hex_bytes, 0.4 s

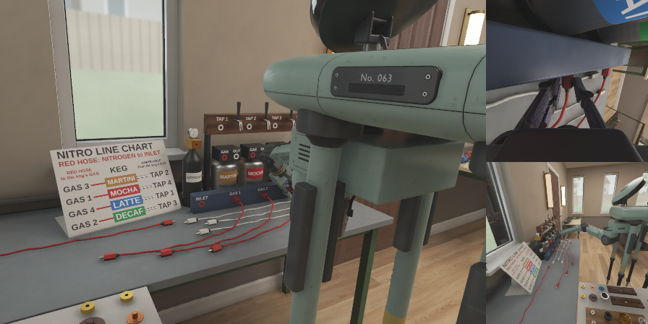R 239 482 1366, 47 77 44, 67 -63 39, 24. Base. Camera 1271, 1 25 97, 100 -5 0

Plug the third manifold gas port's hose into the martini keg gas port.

78F7825188B2855780B62800800800
